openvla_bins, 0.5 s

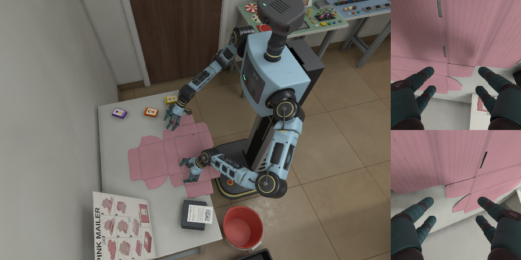R -153 -38 1384, -50 77 39, 25 56 -79, 72, tips 19 -44 131, 19 44 131, -19 44 131, -19 -44 131. L -47 221 1218, -52 47 71, 25 88 -40, 72, tips 19 44 131, 19 -44 131, -19 -44 131, -19 44 131. Base. Camera 2016, -1 -53 -85

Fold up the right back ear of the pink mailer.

114 122 120 78 155 83 164 128 128 128 128 128 128 128 128 128 128 128 128 161 73 169 131 187 95 165 128 128 128 128 128 128 128 128 128 128 128 128 128 128 128
